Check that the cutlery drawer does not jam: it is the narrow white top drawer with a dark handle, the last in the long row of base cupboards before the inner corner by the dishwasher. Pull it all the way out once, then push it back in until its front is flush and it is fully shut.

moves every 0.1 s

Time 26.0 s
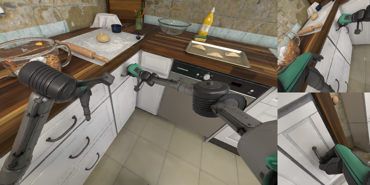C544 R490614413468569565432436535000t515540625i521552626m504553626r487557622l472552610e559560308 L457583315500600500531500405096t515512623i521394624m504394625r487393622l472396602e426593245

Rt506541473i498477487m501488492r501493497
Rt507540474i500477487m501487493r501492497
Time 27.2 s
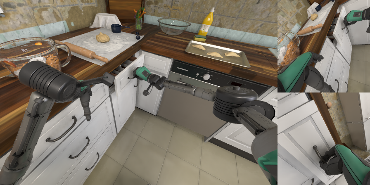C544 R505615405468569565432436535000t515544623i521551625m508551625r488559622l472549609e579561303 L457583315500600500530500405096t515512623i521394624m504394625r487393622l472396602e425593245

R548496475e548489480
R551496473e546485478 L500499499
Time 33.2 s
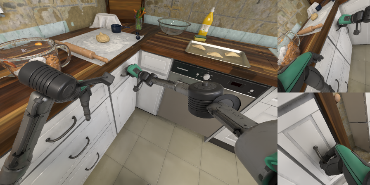C544 R489615414468569565432436535000t515543623i521550625m508550624r488556621l472549609e556561308 L456583315500600500531500405096t515512623i521394624m504394625r487393622l472396602e425593245

Rt504527486i499487493m497497497r500500499l499505501
R498495499t501501498i500509501m498511501r500505500l498512501
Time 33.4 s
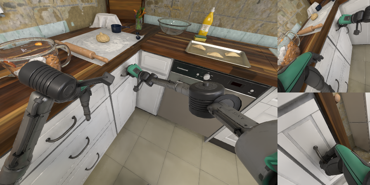C545 R489615413468569565432436535000t514543623i521549625m506549624r488556621l472549609e556561308 L456583315500600500531500405096t515512623i521394624m504394625r487393622l472396602e425593245

Rt501482501i500517501m499515501r500511500l499518500
R499495498t500479502i499517501m499518502r500511500l500515500
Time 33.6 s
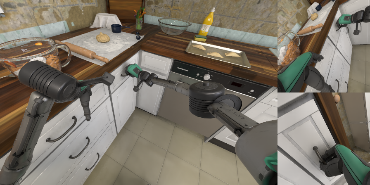C544 R489614414468569565433435535005t515537623i522557625m505558624r488561621l471561610e556561308 L457583315500600500531500405096t515512623i521394624m504394625r487393622l472396602e426593245

R502498498t500481501i499513500r499509500l501508499 L499500499
R504500498t500497500i499502500m500504501r499500500l501501499
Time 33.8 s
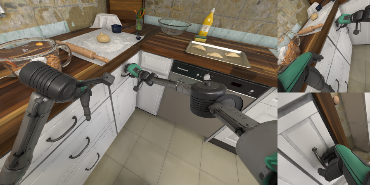C544 R489614414468569565433435535027t515524624i522566625m504565625r488568621l471569610e558561308 L457583315500600500531500405096t515512623i521394624m504394625r487393622l472396602e426593245

R503499496t500499500i499505500m500507501r500503500l501504499
R504496493i500504500l501505500
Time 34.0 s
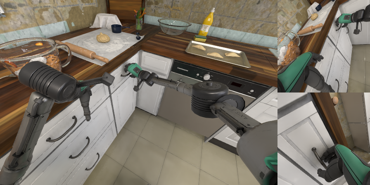C544 R490614413468569565432435535029t515524624i521567625m504568625r487568621l472569609e559561308 L456583315500600500531500405096t515512623i521394624m504394625r487393622l472396602e426593245

R508489487t500494500i500509500m500509500r500509500l501510500e533497497
R512482481t500498500i500503500m500502500r500503500l500503500e543501492
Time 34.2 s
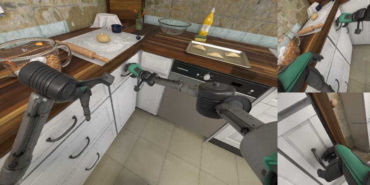C544 R491612411468569565432435536036t515522624i521572625m504573625r488572621l473574609e565561307 L456583315500600500531500405096t515512623i521394624m504394625r487393622l472396602e426593245

R514479477t500494500i500506500m500505500r500506500l500506500 L501499499
R514479477t500490500i500510500m500509500r500510500l500510500
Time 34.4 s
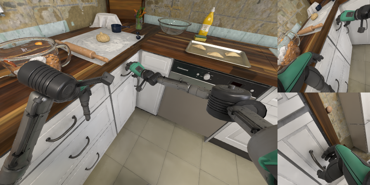C545 R494607406468569565432436536040t515519624i521574625m504575625r487575621l472577609e575562305 L456583315500600500531500405096t515512623i521394624m504394625r487393622l472396602e426593245

R512480477t500485500i500515500m500514500r500515500l500514499
R514479476t500483500i500516500m500516500r500517500l500514497
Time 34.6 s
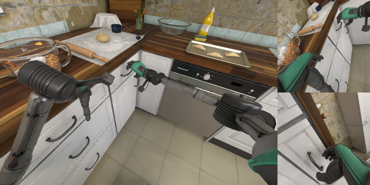C544 R496604401468570564432436536058t515511624i521584625m504583626r487584621l472587609e581568299 L456583315500600500531500405096t515512623i521394624m504394625r487393622l472396602e426593245

R518478475t500482500i500514500m500517500r500517500l500513496
R517479480t500483499i500513500m500517500r500515500l500513494
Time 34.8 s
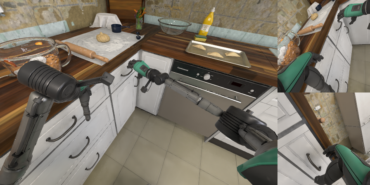C545 R499600396468570564432436536081t515499625i521594625m504595626r487596622l472595607e585575292 L456583315500600500531500405096t515512623i521394624m504394625r487393622l472396602e426593245

R511485486i500509499r500508500
R505492494t500495499i500507499r500506500
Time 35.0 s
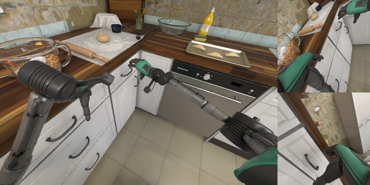C544 R502596393468569565432436535096t515489624i521603625m504604626r487604622l472603603e588577289 L456583315500600500531500405096t515512623i521394624m504394625r487393622l472396602e425593245

hold
Rm500501500
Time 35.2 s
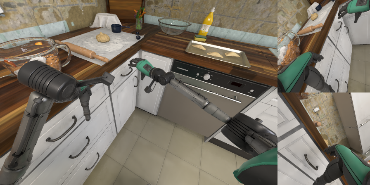C544 R502596392468569564432436535096t515488623i521605625m504606626r487607622l472604602e588577289 L456583315500600500531500405096t515512623i521394624m504394625r487393622l472396602e426593245

L500499500
hold
hold
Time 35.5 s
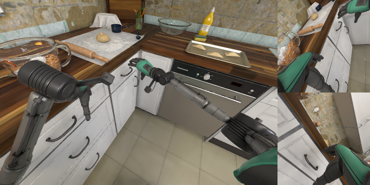C544 R502596392468569564432436535096t515488623i521606624m504606626r487607622l472604602e588577289 L456583315500600500531500405096t515512623i521394624m504394625r487393622l472396602e426593245

hold
R499499499
hold
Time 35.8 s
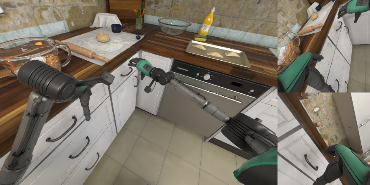C545 R502596392468569564432436535096t515488623i521606624m504606626r487607622l472604602e588577289 L456583315500600500531500405096t515512623i521394624m504394625r487393622l472396602e426593245

hold
hold
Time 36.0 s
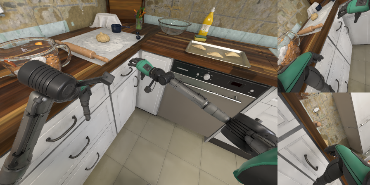C544 R502596392468569564432436535096t515488623i521606624m504606626r487607622l472604602e588577289 L457583315500600500531500405096t515512623i521394624m504394625r487393622l472396602e426593245

hold
hold
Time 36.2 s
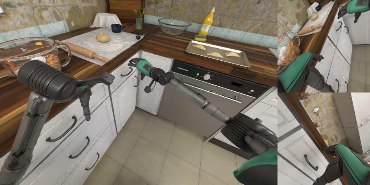C545 R502596392468569564432436535096t515488623i521606624m504606626r487607622l472604602e588577289 L457583315500600500531500405096t515512623i521394624m504394625r487393622l472396602e426593245

hold
hold
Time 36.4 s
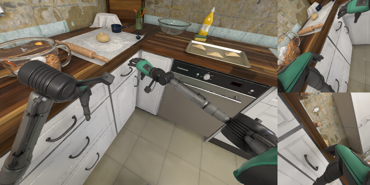C544 R502596392468569564432436535096t515488623i521606624m504606626r487607622l472604602e588577289 L457583315500600500531500405096t515512623i521394624m504394625r487393622l472396602e426593245

hold
hold
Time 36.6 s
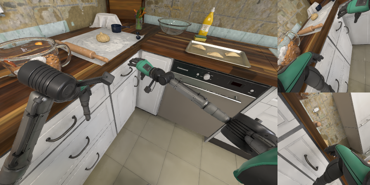C544 R502596392468569564432436535096t515488623i521606624m504606626r487607622l472604602e588577289 L457583315500600500531500405096t515512623i521394624m504394625r487393622l472396602e426593245

done
